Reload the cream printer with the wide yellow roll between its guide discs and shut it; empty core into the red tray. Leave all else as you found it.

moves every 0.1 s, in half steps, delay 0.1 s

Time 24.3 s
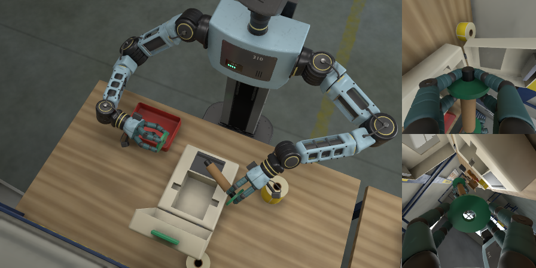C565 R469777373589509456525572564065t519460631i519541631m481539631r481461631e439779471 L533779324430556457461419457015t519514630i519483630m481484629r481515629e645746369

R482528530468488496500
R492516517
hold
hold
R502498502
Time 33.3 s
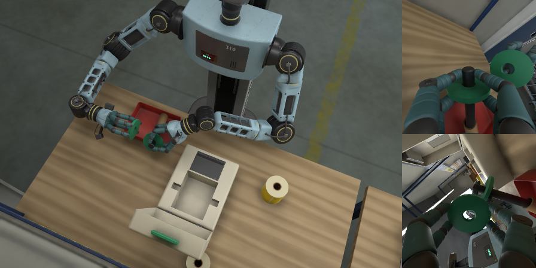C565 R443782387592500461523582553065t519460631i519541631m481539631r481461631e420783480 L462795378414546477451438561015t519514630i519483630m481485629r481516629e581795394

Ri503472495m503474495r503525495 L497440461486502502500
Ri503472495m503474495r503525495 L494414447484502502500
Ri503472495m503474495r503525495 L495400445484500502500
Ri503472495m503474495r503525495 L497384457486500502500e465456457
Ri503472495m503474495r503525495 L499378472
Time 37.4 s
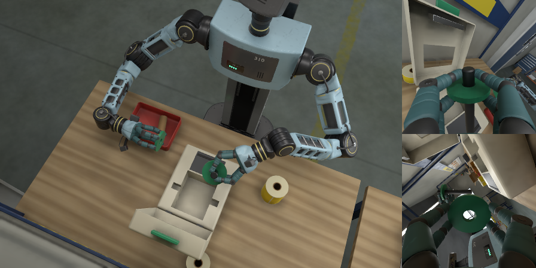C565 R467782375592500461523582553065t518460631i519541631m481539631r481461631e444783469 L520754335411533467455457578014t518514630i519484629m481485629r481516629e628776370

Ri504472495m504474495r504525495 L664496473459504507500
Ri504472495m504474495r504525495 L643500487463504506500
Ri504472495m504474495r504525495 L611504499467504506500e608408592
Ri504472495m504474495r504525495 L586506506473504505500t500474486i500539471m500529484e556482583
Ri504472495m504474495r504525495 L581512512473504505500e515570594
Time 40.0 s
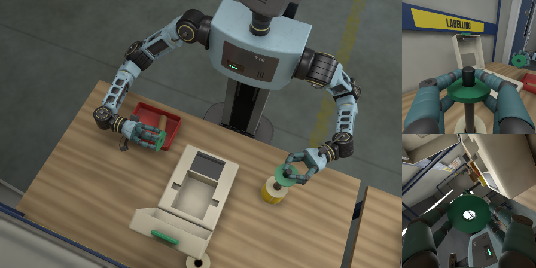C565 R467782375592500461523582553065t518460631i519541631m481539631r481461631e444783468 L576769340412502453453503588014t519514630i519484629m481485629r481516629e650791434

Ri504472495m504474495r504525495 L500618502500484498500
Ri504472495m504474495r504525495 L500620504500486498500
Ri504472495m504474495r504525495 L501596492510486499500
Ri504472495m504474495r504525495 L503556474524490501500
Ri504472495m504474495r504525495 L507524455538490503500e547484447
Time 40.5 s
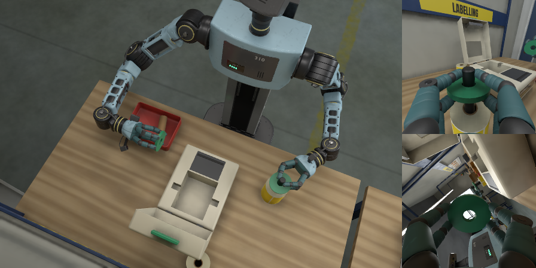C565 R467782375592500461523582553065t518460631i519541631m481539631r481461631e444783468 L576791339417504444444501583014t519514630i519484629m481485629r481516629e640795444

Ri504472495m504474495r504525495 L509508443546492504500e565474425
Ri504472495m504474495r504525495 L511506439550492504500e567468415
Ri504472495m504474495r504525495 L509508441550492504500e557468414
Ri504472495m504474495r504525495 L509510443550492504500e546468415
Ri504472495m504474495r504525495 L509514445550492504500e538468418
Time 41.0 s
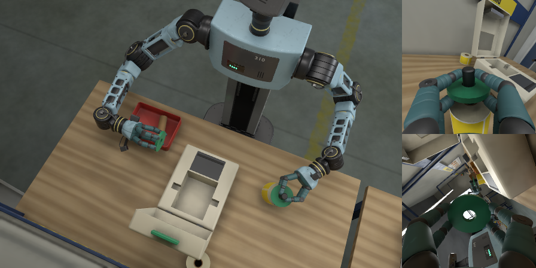C565 R467782375592500461523582553065t518460631i519541631m481539631r481461631e444783468 L578794328419520444441473576014t519514630i519484629m481485629r481516629e651790430

Ri504472495m504474495r504525495 L508516447550492502500
Ri504472495m504474495r504525495 L510518447550492502500
Ri504472495m504474495r504525495 L510520449550492500500
Ri504472495m504474495r504525495 L508522449550494500500
Ri504472495m504474495r504525495 L508524449550494500500
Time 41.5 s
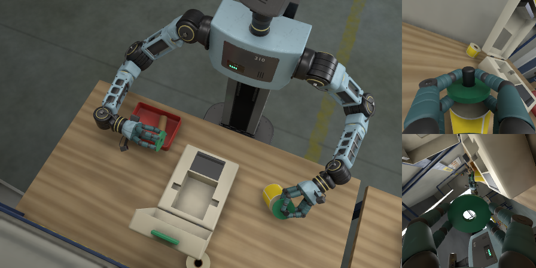C565 R467782375592500461523582553065t518460631i519541631m481539631r481461631e444783468 L579799315421540452438445556014t519514630i519484629m481485629r481516629e657783410

Ri504472495m504474495r504525495 L508526449550494500500
Ri504472495m504474495r504525495 L508530453550494500500
Ri504472495m504474495r504525495 L509532455548494500500
Ri504472495m504474495r504525495 L507532459548496500500
Ri504472495m504474495r504525495 L507532463550496500500
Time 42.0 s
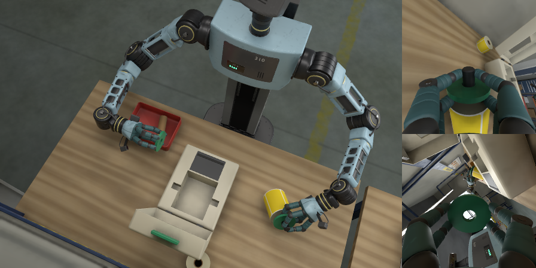C565 R467782375592500461523582553065t518460631i519541631m481539631r481461631e444783468 L580805306423553465437430534014t519514630i519484629m481485629r481516629e655779397

Ri504472495m504474495r504525495 L504522470550498500500
Ri504472495m504474495r504525495 L503504478550498500500
Ri504472495m504474495r504525495 L502478486548498502500
Ri504472495m504474495r504525495 L501450494548498504500
Ri504472495m504474495r504525495 L493426505544492505500
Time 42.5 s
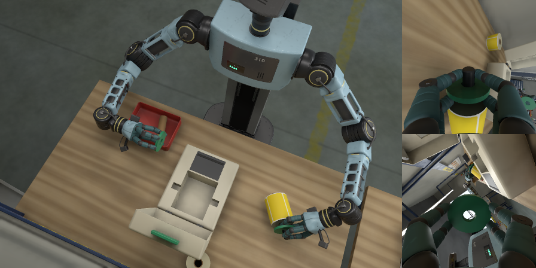C565 R467782375592500461523582553065t518460631i519541631m481539631r481461631e444783469 L581808300423561484437422507014t518515630i519484629m481483630r481515629e647777384

Ri504472495m504474495r504525495 L484402518536482504500
Ri504472495m504474495r504525495 L468394530528472503500
Ri504472495m504474495r504525495 L449398542518464502500m500531483r500476488e531478514
Ri504472495m504474495r504525495 L425420553512460501500
Ri504472495m504474495r504525495 L402446563508458501500
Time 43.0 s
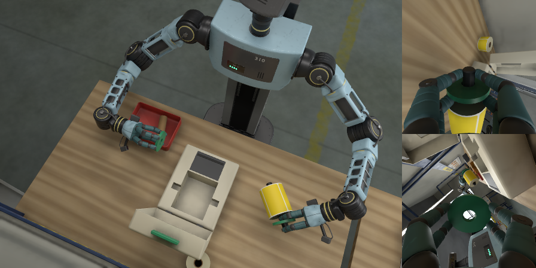C565 R467782375592500461522582553065t518460631i519541631m481539631r481461631e444783469 L573788306425563482440423479014t518515630i519484629m481483630r481514629e651770382

Ri504472495m504474495r504525495 L385470569506458501500
Ri504472495m504474495r504525495 L376484576504458500500
Ri504472495m504474495r504525495 L375492582504460502500e461532485
Ri504472495m504474495r504525495 L379496588504460502500i500538472m500532482e440550481
Ri504472495m504474495r504525495 L386500593504458502500
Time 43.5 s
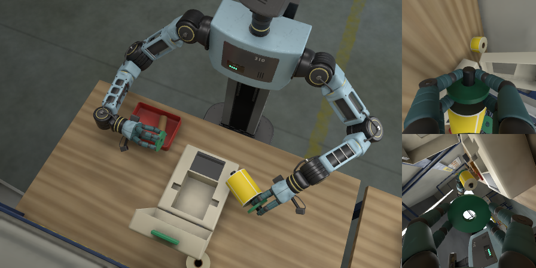C565 R467782375592500461523582553065t518460631i519541631m481539631r481461631e444783468 L552786318433565464447424462014t518515630i519485629m481483630r481514629e650771381

Ri504472495m504474495r504525495 L394504598502456502500
Ri504472495m504474495r504525495 L399506605502454500500
Ri504472495m504474495r504525495 L404508609500454500500
Ri504472495m504474495r504525495 L408506616502456500500e376516459
Ri504472495m504474495r504525495 L413508616502458500500e387446416
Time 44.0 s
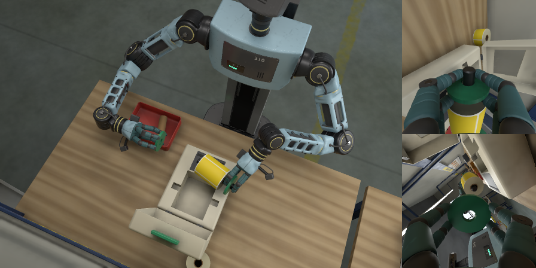C565 R467782375592500461523582553065t518460631i519541631m481539631r481461631e444783468 L530788338449566445460425447014t518515630i519485629m481483630r481514629e629785378

R509504509i504472495m504474495r504525495 L425512606502460500500e389406402
R527516523i504472495m504474495r504525495 L444522584500466498500e392410423
R544528538i504472495m504474495r504525495 L463528560498474496500e409436455
R557536549500498502500i504472495m504474495r504525495 L479534538498484496500e443460475
R553534547i504472495m504474495r504525495 L494532519500492496500t501473485i500537473m500532481e471476486
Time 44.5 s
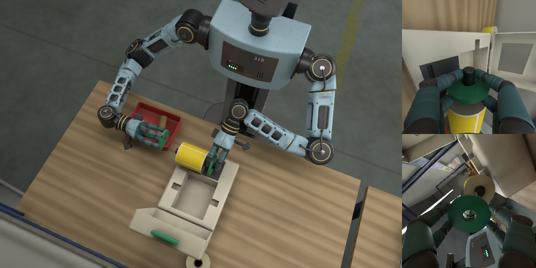C565 R471785379592499461523582553065t518460631i519541631m481539631r481461631e444784472 L516792357465566434472425440014t518515630i519485629m481483630r481514629e605773363

R538522533i504472495m504474495r504525495 L499522508
Ri504472495m504474495r504525495
Ri504472495m504474495r504525495 L502504500
Ri504472495m504474495r504525495
Ri504472495m504474495r504525495
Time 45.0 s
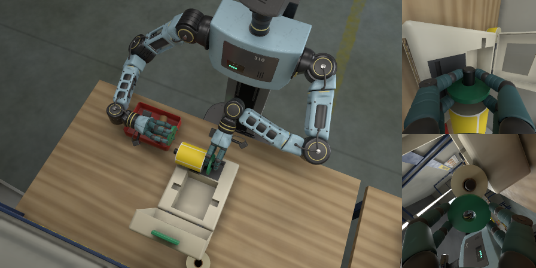C565 R477789384592500462522582553065t518460631i519541631m481539631r481461631e446785479 L516796358467567433473426439014t519515630i519484629m481484630r481515630e602770362

R502500500i504472495m504474495r504525495 Lm500530483r500474487
R502510484500498500500i504472495m504474495r504525495
R498526464500496500500i504472495m504474495r504525495
R498538447500496498500i504472495m504474495r504525495 L502500500
R497542439500496498500i504472495m504474495r504525495
R504534452i504472495m504474495r504525495
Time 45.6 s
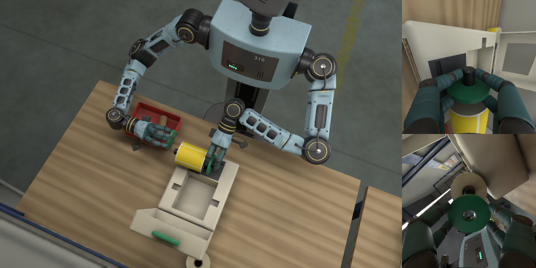C565 R476793379593499464521582553065t518460631i519541631m481539631r481461631e447787472 L516796358467567433473426439014t519515630i519484629m481485630r481515630e602770362

R512518471500498500500i504472495m504474495r504525495
R516506486i504472495m504474495r504525495
R517500494i504472495m504474495r504525495
R521498494i504472495m504474495r504525495
R525498493i504472495m504474495r504525495
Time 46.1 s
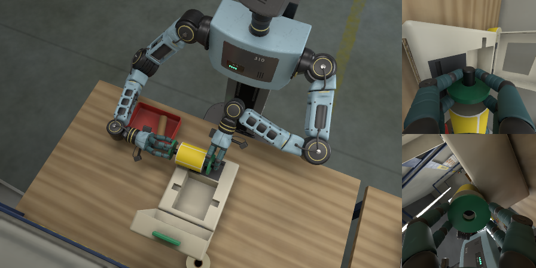C565 R478797372594499465521582554065t518460631i519541631m481539631r481461631e449789464 L516796358467567433473426439014t519515630i519484629m481485630r481516630e602770362

R527498491i504472495m504474495r504525495
R525498493i504472495m504474495r504525495
R519498494i504472495m504474495r504525495
Ri504472495m504474495r504525495
Ri504472495m504474495r504525495
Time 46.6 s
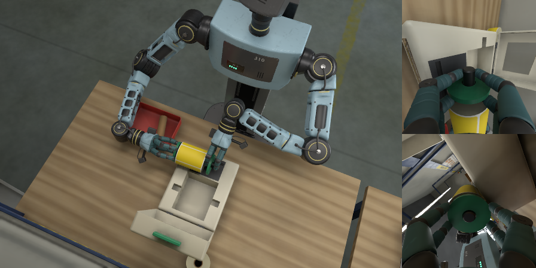C565 R482797370594499465521582554065t518460631i519541631m481539631r481461631e450790464 L516796358467567433473426439014t519515630i519484629m481485630r481516630e602770362

Ri504472495m504474495r504525495
Ri504472495m504474495r504525495 Lt499473485i500537475
Ri504472495m504474495r504525495
Ri504472495m504474495r504525495 Lt500483492i500525487m500519491r500484493
Ri504472495m504474495r504525495 L502498502t501497499i500505498m500503499r500497499e501490494
Ri504472495m504474495r504525495 Lt501502500i500498500m500498500r500502500e499484492
Ri504472495m504474495r504525495 L502496504t500503500i500496500m500496500r500503500
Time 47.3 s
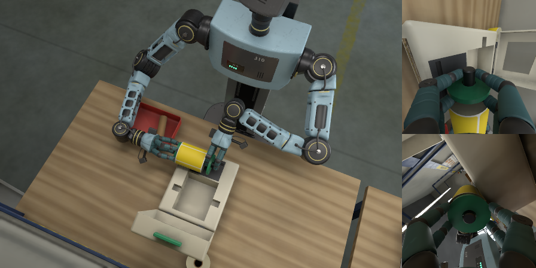C565 R483797370594499465521582554065t518460631i519541631m481539631r481461631e450790464 L516796358467567433473426439016t519516630i519484629m481484630r481516630e602770362

Ri504472495m504474495r504525495 L507490511500500502500t500509500i500492501m500492500r500508500e499474488
Ri504472495m504474495r504525495 L515474526502502504500t500515500i500485501m500486501r500515501e500456482
Ri504472495m504474495r504525495 L524458537507502507500t500511501i500488502m500489501r500516501e505444478
Ri503472495m504474495r503525495 L528450538513502510500t500506500i500494501r500509501e515442480
Ri503472495m504474495r503525495 L531450524520502517500r500502500e545444481
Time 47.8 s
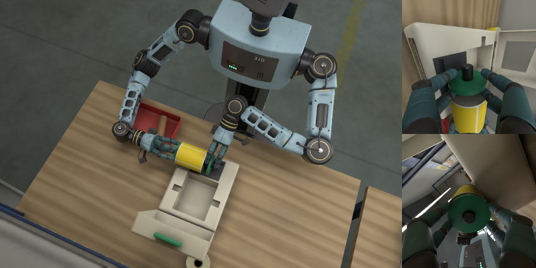C565 R483797370594499465521582554065t518460631i519541631m481539631r481461631e450790464 L518793361465567434474426438043t519530631i519471630m481472631r481529631e602763359

Ri503472495m504474495r503525495 L533456494529502526500r500499500e586454490
Ri503472495m504474495r503525495 L532462470538502535500e623472503
Ri503472495m504474495r503525495 L532470451544502539500e641486519
Ri503472495m504474495r503525495 L529480445545502542500e637502535
Ri503472495m504474495r503525495 L521496444542504539500e618512542
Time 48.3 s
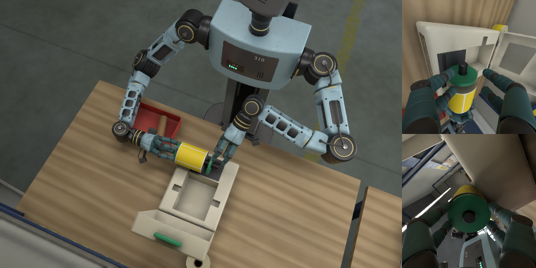C565 R483797370594499465521582554065t518460631i519541631m481539631r481461631e450790464 L523785360452572450485437424046t519531631i519469631m481469631r481532631e619755357

Ri503472495m503474495r503525495 L511516445538504539500
Ri503472495m503474495r503525495 L502536448534502536500
Ri503472495m503474495r503525495 L495544455529500530500
Ri503472495m503474495r503525495 L487534476520500520500
Ri503472495m503474495r503525495 L481518494
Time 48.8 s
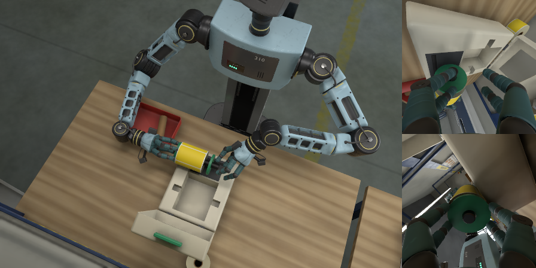C565 R483797370594499465521582554065t518460631i519541631m481539631r481461631e450790464 L524788350433568470498458409046t519531631i519469631m481469631r481532631e637758365

Ri503472495m503474495r503525495 L475506507
Ri503472495m503474495r503525495 L474500511
Ri503472495m503474496r503525495 L474500513
Ri503472495m503474496r503525495 L476500511
Ri503472495m503474495r503525495
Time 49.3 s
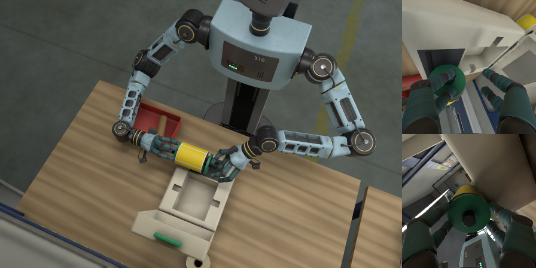C565 R483797370594499465521582554065t518460631i519541631m481539631r481461631e450790464 L520790350430566473499462408046t519531631i519469631m481469631r481532631e634761365

Rt499510499i502483498m502484498r502515498 L497498506i500499500
Rt500502500i500497500m500497500r500503500 L512496501
Rt500498500i500502500m500502500r500498500 L520486504500502496500
Rt500496500i500504500m500504500r500496500 L524466517500502486500
Rt500493500i500507500m500507500r500491500 L517450530501504472500t500510500i500490500m500490500r500509500
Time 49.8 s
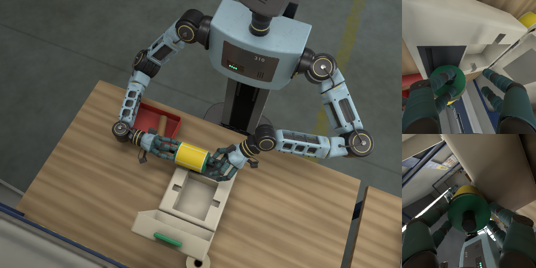C565 R483797370594499465521582554068t519459631i519543631m481541631r481460631e450790464 L519790351430566473499462408046t519531631i519469631m481469631r481532631e634761364

Rt500490500i500510500m500510500r500488500 L501446538503506460500t500522500i500478500m500478500r500521500e432452460
R496500503t500493500i500506500m500507500r500491500 L481454540504508450500t500525500i500475500m500474500r500525500
R485500508t500497500r500496500 L463468538505510442500
R470498515 L447484538505510438500
R451498520i500499500 L431502538505510438500
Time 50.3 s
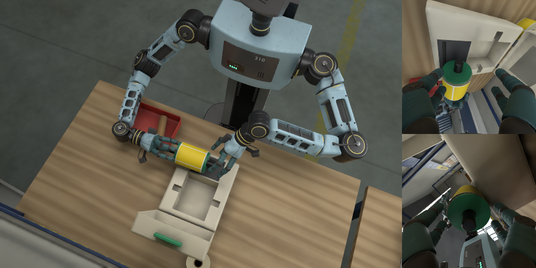C565 R482797371594499465521582554086t518449631i519551631m481550631r481449631e450790464 L519781357449583477486466407094t519556631i519446631m481446631r481554631e620753357

R441498525 L419518539505510440500
R438498527 L411528538505510442500
R447498524 L419530535504508450500
R468498516 L447520524502506468500
R487498508 L476510513
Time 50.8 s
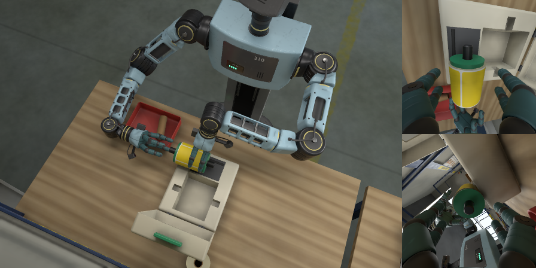C565 R471797375594499465521582553086t518449631i519551631m481550631r481449631e447787465 L503785364487598484467481408099t519558631i519443631m481442631r481558631e584745358

hold
L504500500498500500500
hold
hold
L498518500
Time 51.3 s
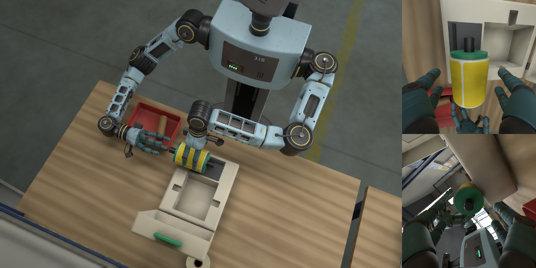C565 R469797376594499465521582554086t518449631i519551631m481550631r481449631e447787465 L500787365494598484465483408099t519558631i519443631m481442631r481558631e578744360

L498536496
L499546494
L499546492t499495500i500505500m500505500r500495500
L499540494
L498534496t500495500m500505500
